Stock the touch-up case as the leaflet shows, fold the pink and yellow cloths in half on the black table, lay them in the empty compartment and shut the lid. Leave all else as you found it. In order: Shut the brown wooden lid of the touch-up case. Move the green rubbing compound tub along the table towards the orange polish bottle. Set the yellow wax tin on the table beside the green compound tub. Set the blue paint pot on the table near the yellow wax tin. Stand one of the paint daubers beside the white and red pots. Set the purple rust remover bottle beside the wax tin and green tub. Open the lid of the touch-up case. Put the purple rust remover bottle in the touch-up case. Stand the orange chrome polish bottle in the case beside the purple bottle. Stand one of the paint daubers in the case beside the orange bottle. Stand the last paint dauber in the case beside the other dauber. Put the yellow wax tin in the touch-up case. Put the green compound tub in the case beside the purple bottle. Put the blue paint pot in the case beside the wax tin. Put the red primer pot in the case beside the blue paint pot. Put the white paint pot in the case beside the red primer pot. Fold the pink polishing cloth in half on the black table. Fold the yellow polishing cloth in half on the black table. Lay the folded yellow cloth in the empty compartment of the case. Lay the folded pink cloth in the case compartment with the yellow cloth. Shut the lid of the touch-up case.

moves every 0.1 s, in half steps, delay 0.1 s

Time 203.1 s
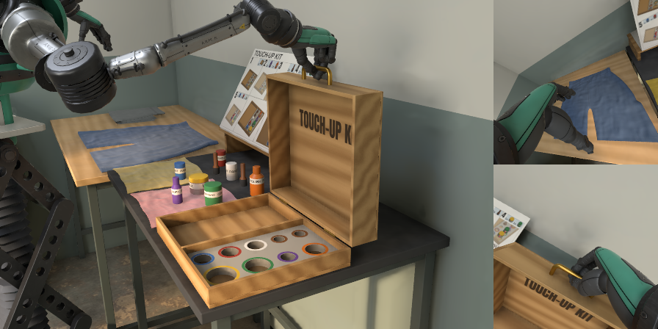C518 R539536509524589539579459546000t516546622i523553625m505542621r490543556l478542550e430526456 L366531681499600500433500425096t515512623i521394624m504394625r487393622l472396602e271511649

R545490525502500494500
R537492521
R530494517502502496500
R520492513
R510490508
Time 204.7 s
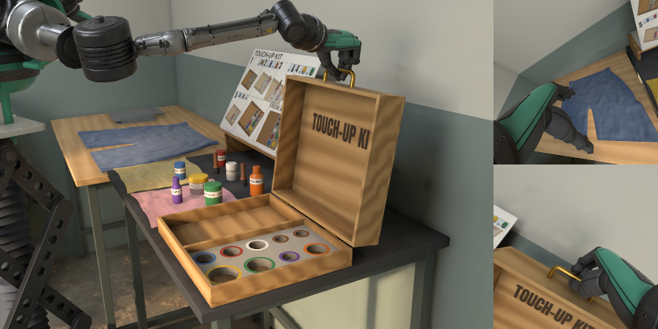C518 R551538515528587541577455545000t517540624i523554625m505543621r490543556l478542550e440515463 L366531681499600500433500425096t515512623i521394624m504394625r487393622l472396602e271511649

Rt498488500i500512501m500520503r500499502l501497503
Rt498480500i501516501m500525502r500498506l500499504
Rt499483500i501511500m500521502r500499504l501498504
Rt500494500m501510501l501499505
Rm501502501r500498503
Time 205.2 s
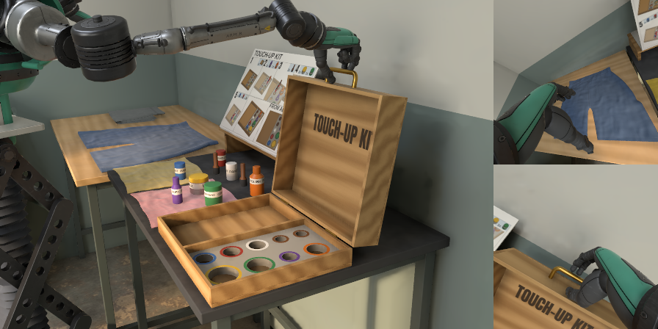C518 R551537515528587540577455545033t515522624i524570625m505571624r490541561l479539555e440515463 L366531681500600500433500425096t515512623i521394624m504394625r487393622l472396602e271511649

Rt500500501r500498503l500501503
R500502498t500496501i500504500m500502500r500499503l500500502
R498490496t500490501i500507500m500507500
R494478492t500488500r500501501
R486464488t500491500i500504500r500501501e494502492
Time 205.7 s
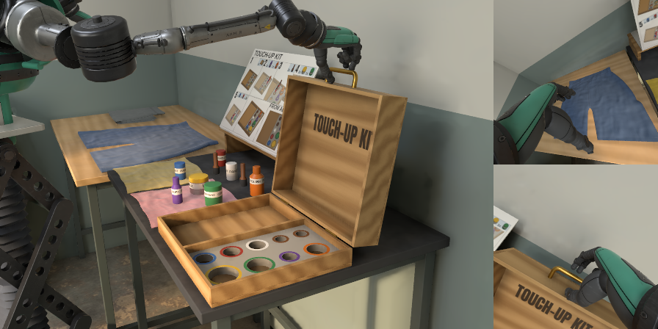C518 R551536515527587540577455545043t515518625i524576625m506576625r490539565l479539559e440515462 L366531681500600500433500425096t515512623i521394624m504394625r487393622l472396602e271511649

R476458485t500499500m500501500r500501501
R454464491496502506500t500502500
R434482494492506512500
R420496498490508514500
R414508501488508514500t500501500
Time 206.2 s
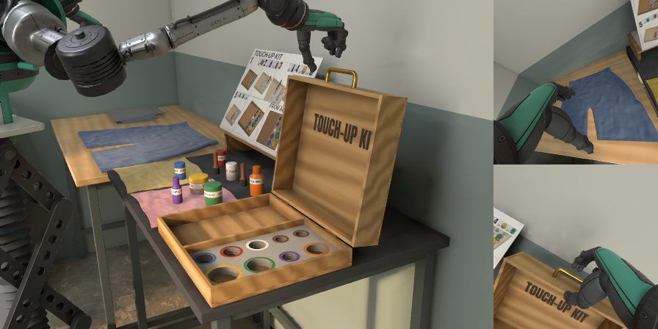C518 R540529512524590536581461544049t515514624i524578625m506579625r490540566l479539559e435520459 L366531681500600500433500425096t515512623i521394624m504394625r487393622l472396602e270511649

R412516507488508516500
R414520511490508516500e461522477
R419526518490508514500
R425536526490508512500
R433544536490508510500
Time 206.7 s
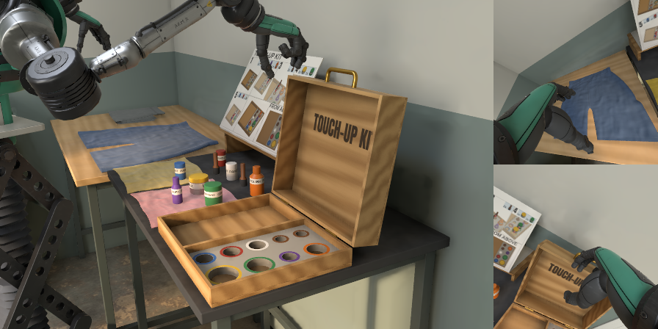C518 R518534514516595526588474541048t515515624i524578625m506579625r490540566l479539559e424528453 L366531681500600500433500425096t515512623i521394624m504394625r487393622l472396602e271511649

R437552540492508508500
R441554542492510508500
R441554544492510508500
R441554544492510508500e490496494
R441554542492508508500e494492494
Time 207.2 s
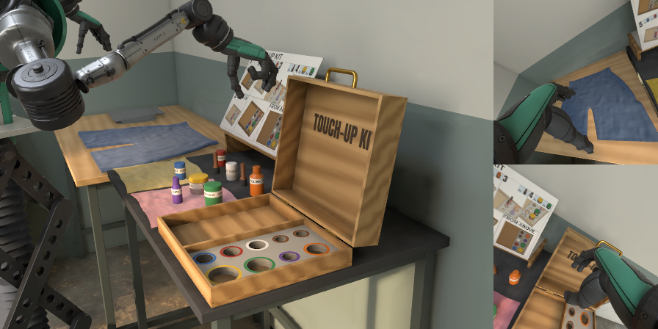C518 R502547524512598517592483534048t515515624i524578625m506579625r490540566l479539559e418532450 L366531681500600500433500425096t515512623i521394624m504394625r487393622l472396602e271511649

R441552542492508508500
R441552542492510508500
R443552544492510508500
R443554544492510508500
R443554542492510508500
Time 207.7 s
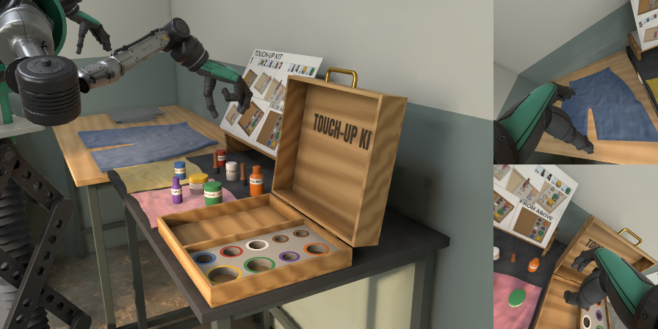C518 R486561535506599509596492527048t515515624i524578625m506579625r490540566l479539559e418530450 L366531681500600500433500425096t515512623i521394624m504394625r487393622l472396602e271511649

R441554542492508506500e540470515
R441554542492508506500
R443556542492510508500
R445556538494510506500
R445560534496508504500
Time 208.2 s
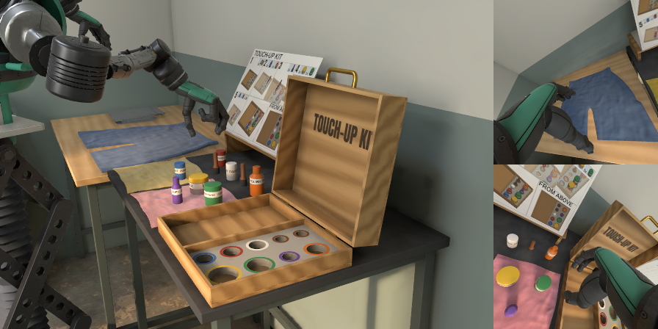C518 R471575546501600501598499519048t515515624i524578625m506579625r490540566l479539559e430522455 L366531681500600500433500425096t515512623i521394624m504394625r487393622l472396602e271511649

R445564530500506502500
R447566526500506500500e587386599
R447566524500506500500e584386639
R445568526500506502500e569412662
R449560527502506502500e545450655
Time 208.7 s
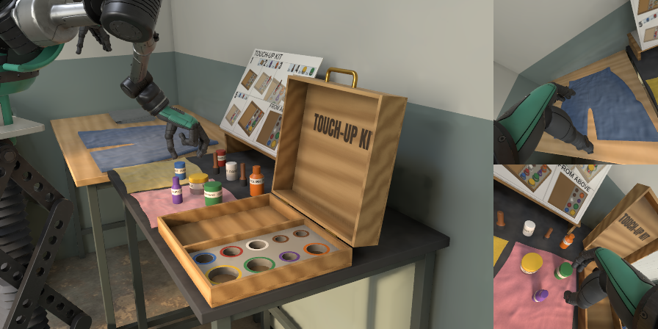C518 R457592552501600499599499514048t515515624i524578625m506579625r490540566l479539559e450499477 L366531681499600500433500425096t515512623i521394624m504394625r487393622l472396602e271512649

R457552521502506502500e526476631
R470538515e511494596
R480522509e504492564
R490510504e499496538
hold
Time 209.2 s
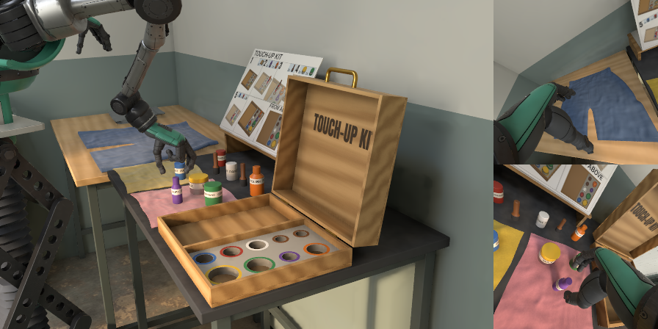C518 R448603556500600500599500510048t515515624i524578625m506579625r490540566l479539559e457492507 L366531681500600500433500425096t515512623i521394624m504394625r487393622l472396602e271511649

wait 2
R500500500
hold
R500502500
R500506500500502500500e500498516
R500512500e497492536
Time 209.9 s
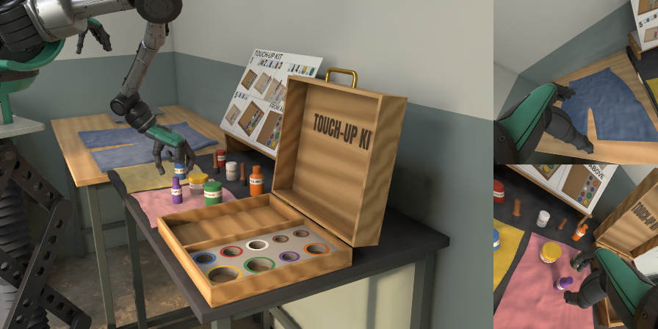C518 R448603557500600500599500510048t515515624i524578625m506579625r490540566l479539559e457492509 L366531681500600500433500425096t515512623i521394624m504394625r487393622l472396602e271511649

R500518498e494482554
R500526498e488482576
R502526500e481478587
R502520498e482480571
Re489488536
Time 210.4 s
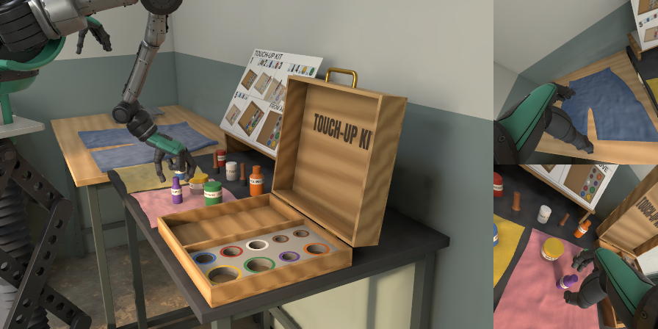C518 R448609556500600500600500509048t515515624i524578625m506579625r490540566l479539559e454488524 L366531681499600500433500425096t515512623i521394624m504394625r487393622l472396602e271511649

hold
hold
R500500500
hold
Rt500505500i500495500m500495500
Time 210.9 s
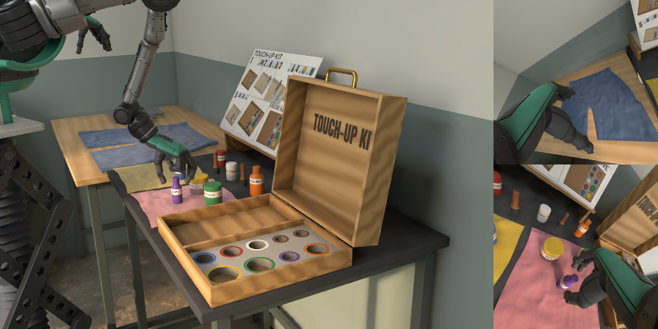C518 R449610556500600500600500509048t515515624i524578625m506579625r490540566l479539559e453487529 L366531681500600500433500425096t515512623i521394624m504394625r487393622l472396602e271511649

hold
Rt500505500m500495500
Rt500504500i500496500m500495500
Rt500504500i500496500m500495500
Rt500504500i500496500m500495500
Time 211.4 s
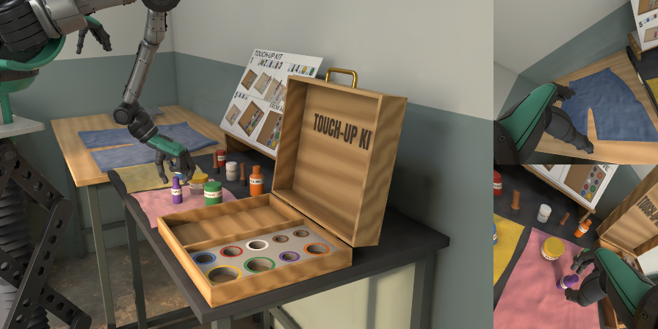C518 R449610556500600500600500509035t515521624i524572625m506571625r490540566l479539559e453487529 L366531681500600500433500425096t515512623i521394624m504394625r487393622l472396602e271511649

Rt500504500i500496500m500495500
Rt500504500i500496500m500495500
Rt499504500i500496500m500495500
Rt499504500i500496500m500495500
Rt500505500i500496500m500495500
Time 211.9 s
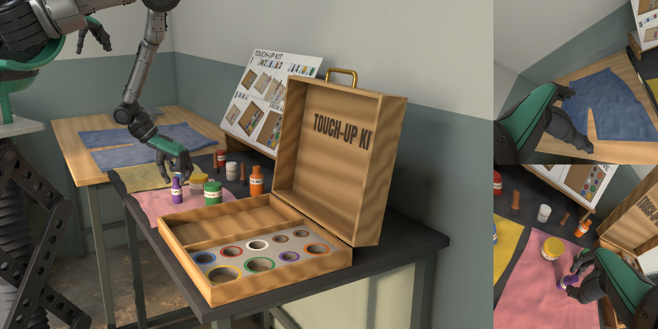C518 R449610556500600500600500509022t515527624i524566625m506563625r490540566l479539559e453487529 L366531681500600500433500425096t515512623i521394624m504394625r487393622l472396602e271511649

Rt500505500i500496500m500495500
Rt500505500i500496500m500495500
Rt500500499i500496500m500500499
Rt500500499i500496500m500501499
Ri500495500
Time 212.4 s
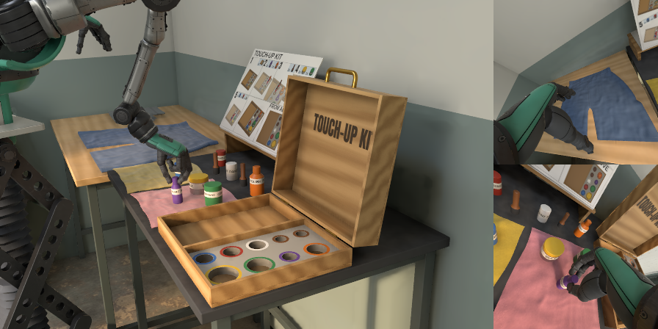C518 R449610556500600500600500509013t515531624i524559625m506560625r490540566l479539559e453487529 L366531681500600500433500425096t515512623i521394624m504394625r487393622l472396602e271511649

Ri500495500
Rt500504500i499499500m500499500
Rt501508499i499499499m500498500r500500497l500501498
Rt501506499i499500499l501500497
Rt501506498i499497498m500497499r500500497l501500497
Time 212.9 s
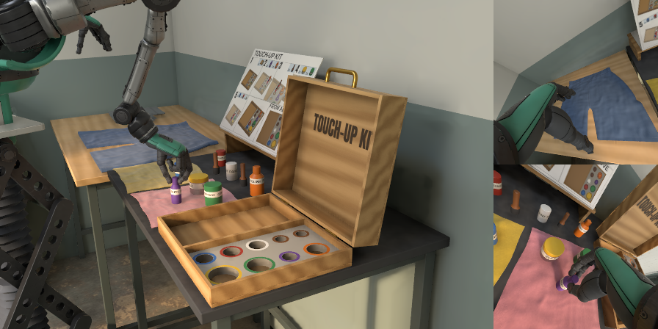C518 R449610556500600500600500509012t515532624i524558626m506560625r490540564l479539558e453487529 L366531681500600500433500425096t515512623i521394624m504394625r487393622l472396602e271511649

Rt501506498i499495498m500496498r500500497l501500498
Rt501508498m500495498l500500498
Rr500500497l500500498
Rm499496499l500500498
Rr500501497l500501498
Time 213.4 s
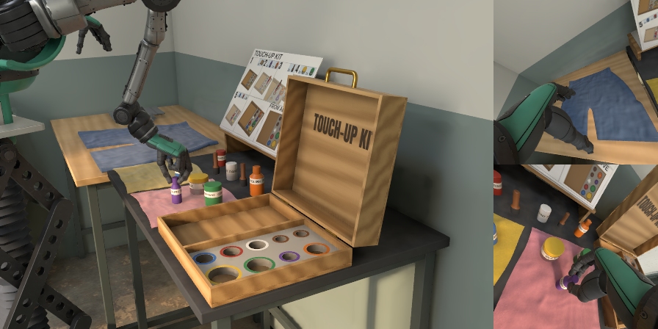C518 R449610556500600500600500509011t515532624i524558625m507559625r491540560l479539554e453487529 L366531681500600500433500425096t515512623i521394624m504394625r487393622l472396602e271511649

hold
hold
Rr499501499l500501499
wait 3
R500488498
R500474498e503486472
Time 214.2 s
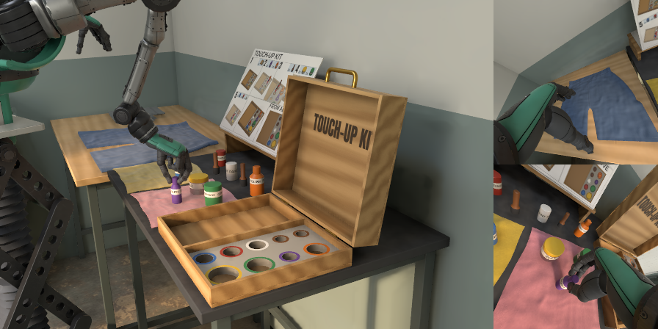C518 R449610556500600500600500509011t515532624i524558625m506558625r490542557l478541552e453487529 L366531681500600500433500425096t515512623i521394624m504394625r487393622l472396602e271511649

R500458498e505476450
R502448496e504474436
R508448488e502476422
R517454478r500501499l500501499e501482410
R529466463500502500500t501510497i499495499m500496498e497490402
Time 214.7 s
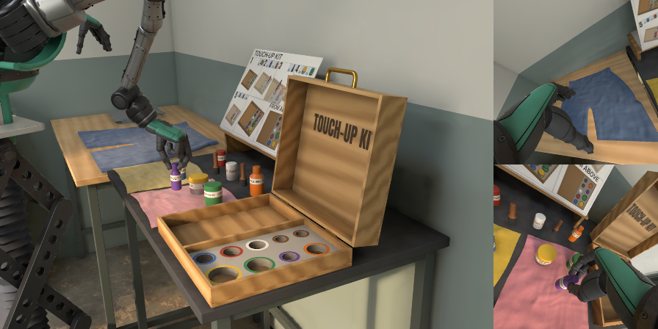C518 R450598555500600500600500509011t515532624i524558625m506558625r490542557l478541552e454481516 L366531681500600500433500425096t515512623i521394624m504394625r487393622l472396602e271511649

R537476451t501511497i499494499m500495498r500501499e489484410
R544488439500502500500i499494498e482480423
R546496435500502500500e480474439
R546496435e477470453
R546496437500502500500e477468467
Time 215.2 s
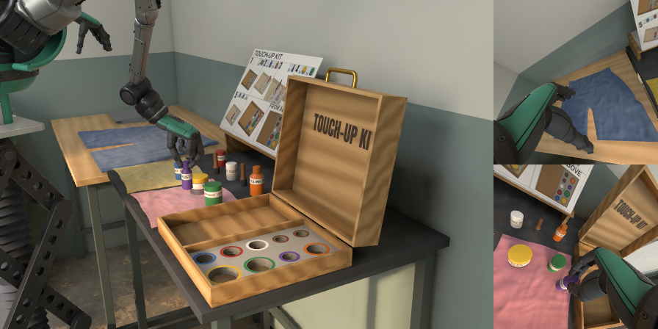C518 R460594541499600500600501508010t515533624i524557625m506558625r490543556l478542551e451476494 L366531681500600500433500425096t515512623i521394624m504394625r487393622l472396602e271511649

R546496437e477470475
R548496435498504498500e479472481
R548496435e480476483
R548496435e482478485
R546496437500502500500e483484479
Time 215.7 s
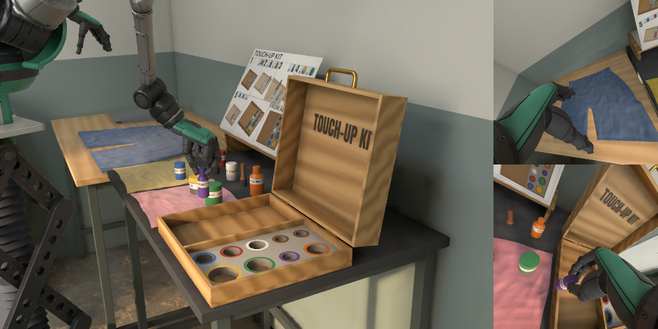C518 R472593524500600500600500506010t515533624i524557625m506558625r490543556l478542551e445469488 L366531681500600500433500425096t515512623i521394624m504394625r487393622l472396602e270511649

R546496435e479494461
R546498437500504500500
R546496437
R546496437
R546496437498502500500t500507498i499497499m500496498
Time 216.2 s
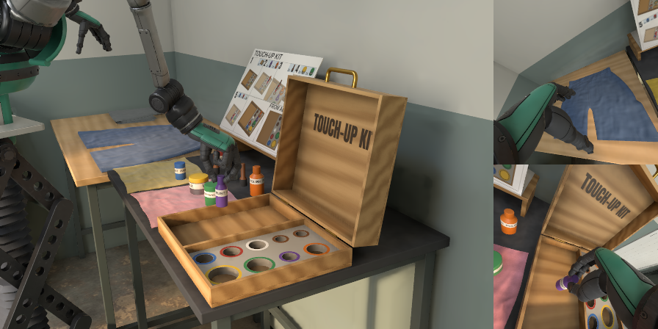C518 R484593508499600501600501504010t515533624i524557625m506559625r490543556l478542551e440467480 L366531681500600500433500425096t515512623i521394624m504394625r487393622l472396602e270511649

R546498437t500508498m500495498e492502486
R548496435500502498500e493506482
R548496435500502498500e489512470
R546496435500504500500t500507498m500496498e489516466
R546500437t500508498m500495498e495520472
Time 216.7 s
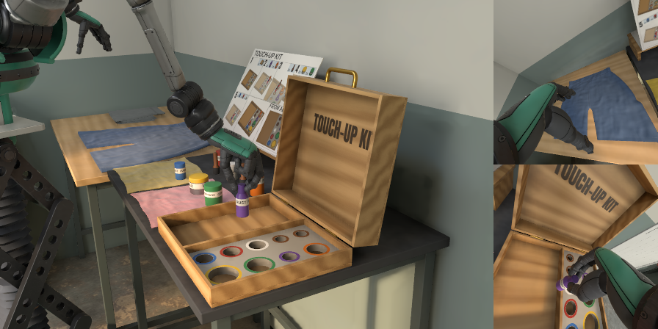C518 R496592492500600500600500503010t515533624i524557625m506559625r490543556l478542551e438468474 L366531681500600500433500425096t515512623i521394624m504394625r487393622l472396602e271511649

R548504437t500507498e499524478
R548510441500502498500t500508498e503530480
R548514445t500510497i499496499
R550518445t500511497i499495499m500494497
R550522447
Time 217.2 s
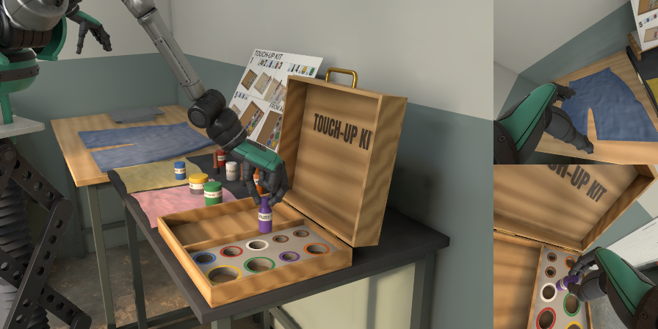C518 R508594476500600501600500501010t515533624i524557625m506559625r490543556l478542551e437475468 L366531681500600500433500425096t515512623i521394624m504394625r487393622l472396602e270511649

R543524453
R537520463
R527516473
R517510482
R508504492t500507498i499497499m500495498
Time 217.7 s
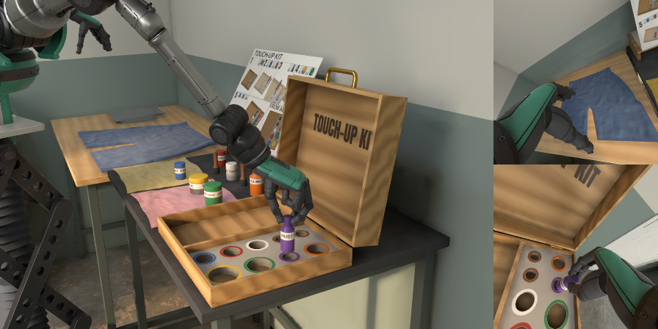C518 R517600466500600501600500501009t515533624i524557626m506559625r490543556l478542551e439487464 L366531681500600500433500425096t515512623i521394624m504394625r487393622l472396602e270511649

hold
R500498500
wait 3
R498500500
R498504502502500498500
R496508504506500496500
